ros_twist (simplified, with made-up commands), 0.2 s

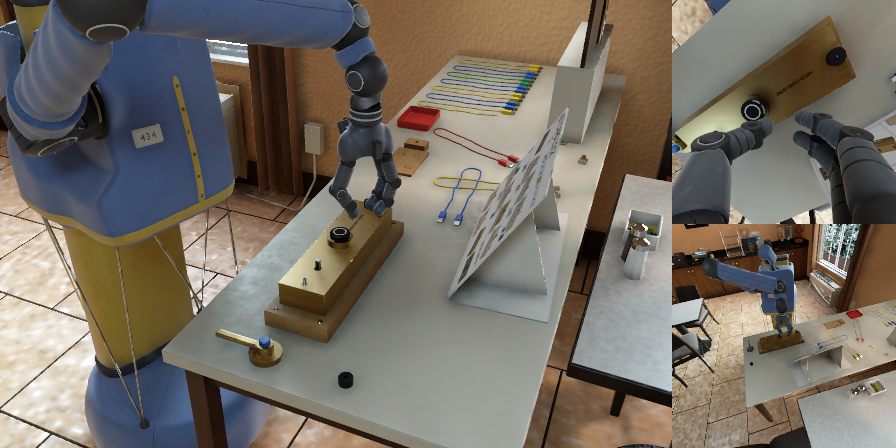R 654 99 155, 0 -1 -100, 32 95 -1, 26, tips 0 -25 177, 15 23 178, -15 24 178. Base. Camera 1390 -781 816, -58 63 -52, 74 67 -1

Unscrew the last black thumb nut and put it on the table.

twist: {linear: {x: -0.134, y: 0.192, z: -0.004}, angular: {x: 0.01, y: 0.01, z: -0.82}}
gripper: {position: 0.026}
thumb: {thumb_x: 0.000, thumb_y: 0.000, thumb_z: 0.000}
index: {index_x: 0.000, index_y: 0.000, index_z: 0.000}
middle: {middle_x: 0.000, middle_y: 0.000, middle_z: 0.000}
cmd_vel: {linear: {x: 0.000, y: 0.000}, angular: {z: 0.00}}
